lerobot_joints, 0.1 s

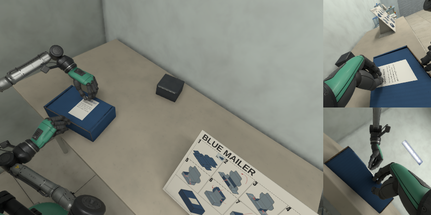R joints 42 7 -92 97 -54 -96 77, 438 90 66, 78 -21 -60, 63 15 77, 14, tips 14 32 125, 24 62 126, 6 60 125, -10 40 66, -21 39 60. L joints 60 18 -29 54 83 -86 -59, 590 101 94, -16 -24 -96, -24 95 -20, 5, tips 19 -36 125, 21 -56 125, 4 -56 126, -12 -56 122, -28 -59 109. Torso joints 240. Base. Camera 185 -399 775, 61 21 -76, 47 -88 13
{"right_j1.pos": 42.4, "right_j2.pos": 7.1, "right_j3.pos": -92.1, "right_j4.pos": 97.2, "right_j5.pos": -54.2, "right_j6.pos": -96.2, "right_j7.pos": 77.2, "right_grip.pos": 14, "right_thumb_x.pos": 14.4, "right_thumb_y.pos": 32.3, "right_thumb_z.pos": 124.7, "right_index_x.pos": 23.9, "right_index_y.pos": 62.2, "right_index_z.pos": 125.7, "right_middle_x.pos": 6.0, "right_middle_y.pos": 59.8, "right_middle_z.pos": 124.8, "right_ring_x.pos": -10.2, "right_ring_y.pos": 40.3, "right_ring_z.pos": 66.1, "right_little_x.pos": -21.3, "right_little_y.pos": 38.8, "right_little_z.pos": 59.9, "left_j1.pos": 60.5, "left_j2.pos": 18.3, "left_j3.pos": -29.5, "left_j4.pos": 54.4, "left_j5.pos": 82.8, "left_j6.pos": -86.4, "left_j7.pos": -58.5, "left_grip.pos": 5, "left_thumb_x.pos": 18.8, "left_thumb_y.pos": -36.2, "left_thumb_z.pos": 124.5, "left_index_x.pos": 21.2, "left_index_y.pos": -55.8, "left_index_z.pos": 125.5, "left_middle_x.pos": 4.3, "left_middle_y.pos": -55.9, "left_middle_z.pos": 125.6, "left_ring_x.pos": -12.4, "left_ring_y.pos": -56.4, "left_ring_z.pos": 121.7, "left_little_x.pos": -27.5, "left_little_y.pos": -58.6, "left_little_z.pos": 108.9, "t1.pos": 239.5, "forward.pos": 0.0, "left.pos": 0.0, "turn_left.pos": 0.0}

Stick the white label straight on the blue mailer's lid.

{"right_j1.pos": 42.5, "right_j2.pos": 7.2, "right_j3.pos": -91.9, "right_j4.pos": 97.1, "right_j5.pos": -53.9, "right_j6.pos": -96.0, "right_j7.pos": 77.2, "right_grip.pos": 14, "right_thumb_x.pos": 14.4, "right_thumb_y.pos": 32.3, "right_thumb_z.pos": 124.7, "right_index_x.pos": 22.9, "right_index_y.pos": 56.1, "right_index_z.pos": 123.9, "right_middle_x.pos": 6.1, "right_middle_y.pos": 65.8, "right_middle_z.pos": 126.8, "right_ring_x.pos": -10.3, "right_ring_y.pos": 40.7, "right_ring_z.pos": 65.5, "right_little_x.pos": -21.0, "right_little_y.pos": 38.7, "right_little_z.pos": 59.9, "left_j1.pos": 59.3, "left_j2.pos": 18.8, "left_j3.pos": -29.4, "left_j4.pos": 55.9, "left_j5.pos": 82.8, "left_j6.pos": -86.3, "left_j7.pos": -58.0, "left_grip.pos": 9, "left_thumb_x.pos": 15.3, "left_thumb_y.pos": -32.2, "left_thumb_z.pos": 125.6, "left_index_x.pos": 21.2, "left_index_y.pos": -56.0, "left_index_z.pos": 125.4, "left_middle_x.pos": 3.5, "left_middle_y.pos": -55.5, "left_middle_z.pos": 125.4, "left_ring_x.pos": -12.5, "left_ring_y.pos": -56.7, "left_ring_z.pos": 121.7, "left_little_x.pos": -27.4, "left_little_y.pos": -58.6, "left_little_z.pos": 108.9, "t1.pos": 239.2, "forward.pos": -0.2, "left.pos": 0.0, "turn_left.pos": 0.0}
